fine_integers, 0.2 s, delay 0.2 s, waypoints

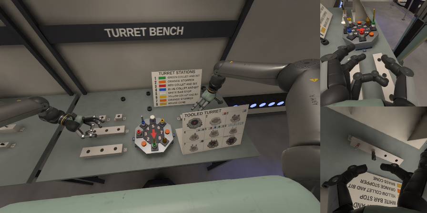R 611 -372 148, -2 4 -100, -51 86 4, 28, tips 0 -23 129, 23 102 129, 0 22 131, -23 103 129. L 446 329 199, -22 -86 -47, -97 26 -1, 36, tips 0 28 145, 23 -51 147, 0 -26 146, -23 22 97. Base. Head -5 50. Camera 133 -6 752, 64 -6 -77, -9 -100 0
61142,-37194,14848,8296,-30177,-668,2789,0,-2329,12853,2303,10214,12913,0,2230,13093,-2303,10263,12913,44640,32887,19857,13081,-17172,8041,3641,0,2766,14473,2303,-5107,14669,0,-2645,14636,-2303,2175,9740,0,0,0,-857,8725

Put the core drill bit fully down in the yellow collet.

61189,-37073,13252,8267,-30253,-645,2817,0,-2358,12861,2303,10183,12952,0,2190,13085,-2303,10195,12944,44639,32952,19808,13270,-17129,8078,3624,0,2785,14413,2303,-5108,14663,0,-2636,14642,-2303,2170,9731,-5,7,7,-841,8725
